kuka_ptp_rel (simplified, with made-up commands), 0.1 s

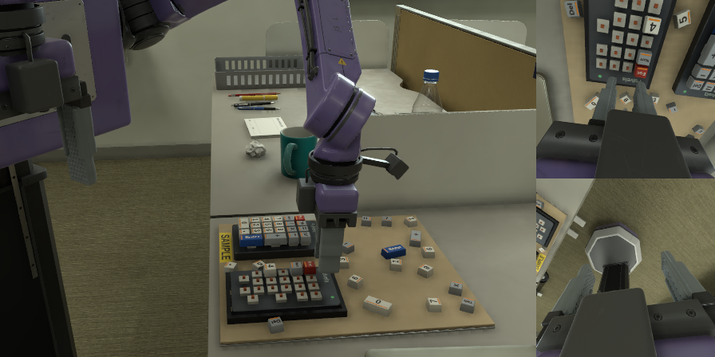R joints 152 47 47 124 -26 -92 85, 385 -174 271, 0 0 -100, 0 -100 0, 94. L joints 120 28 37 100 -46 -61 -76, 496 168 64, -3 -1 -100, -62 79 1, 26. Torso joints 690. Base. Camera 794 -403 466, -52 75 -40, 82 57 -1

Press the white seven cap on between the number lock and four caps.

R: PTP_REL {A1 0.11, A2 0.07, A3 0.00, A4 0.15, A5 0.00, A6 0.00, A7 0.08}
L: PTP_REL {A1 -3.58, A2 -0.91, A3 1.86, A4 -7.48, A5 2.56, A6 -2.94, A7 -4.73}
